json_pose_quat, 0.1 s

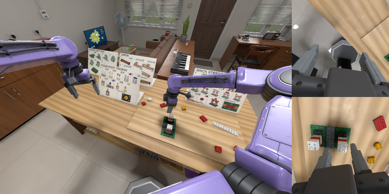R 484 -267 170, 0 0 -100, 96 -27 0, 45. L 560 178 335, 0 0 -100, 0 -100 0, 94. Base. Camera 129 -21 671, 69 -18 -70, -25 -97 0
{"right": {"position": [0.484, -0.267, 0.170], "rotation": [0.002, -0.798, -0.602, 0.001], "gripper": 0.045}, "left": {"position": [0.560, 0.178, 0.335], "rotation": [0.000, -1.000, 0.000, -0.001], "gripper": 0.094}, "base": [0.000, 0.000, 0.000]}

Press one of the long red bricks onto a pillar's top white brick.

{"right": {"position": [0.558, -0.282, 0.147], "rotation": [-0.002, -0.737, -0.676, -0.001]}, "left": {"rotation": [0.000, -1.000, 0.000, 0.000]}}
